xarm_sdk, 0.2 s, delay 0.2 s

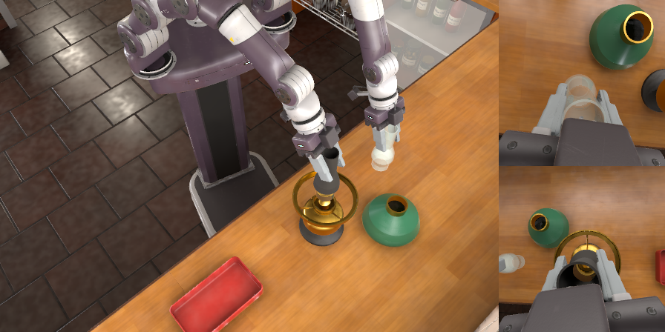R 602 67 1196, 44 21 -87, 43 -90 0, 40. L 525 295 1070, 33 7 -94, 22 -98 0, 40. Base. Camera 1054 -275 2021, -54 18 -82, 41 91 -7
right.set_servo_cartesian([601.8, 67.0, 1195.5, 179.8, -29.4, 25.5])
right.set_gripper_position(358)
left.set_servo_cartesian([524.5, 294.6, 1069.8, 179.9, -19.6, 12.7])
left.set_gripper_position(366)
base.move(0.0, 0.0, 0.0)

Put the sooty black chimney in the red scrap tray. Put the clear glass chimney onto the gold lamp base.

right.set_servo_cartesian([601.0, 66.9, 1195.9, 179.8, -29.4, 25.5])
right.set_gripper_position(272)
left.set_servo_cartesian([522.6, 293.1, 1070.9, 179.9, -19.6, 12.7])
left.set_gripper_position(8)
